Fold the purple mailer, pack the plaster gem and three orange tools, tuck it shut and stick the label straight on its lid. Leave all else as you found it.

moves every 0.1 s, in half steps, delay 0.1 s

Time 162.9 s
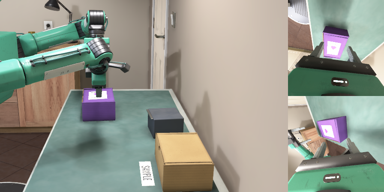C517 R460586563490571570509571430070e388561475 L451584633504597476599500513080e421552732

hold
L499498502
hold
hold
hold
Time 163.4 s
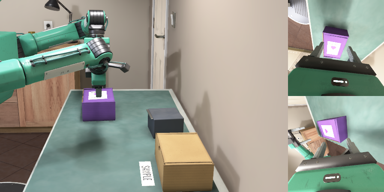C517 R460586563490571570509571430070e388561475 L451584633504597476599500513080e421552732

hold
hold
hold
hold
hold
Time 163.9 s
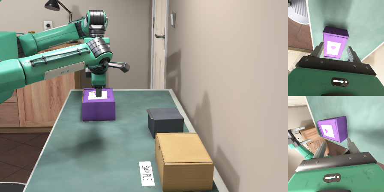C517 R460586563490571570509571430070e388561475 L451584633504597476599500513080e421552732

done
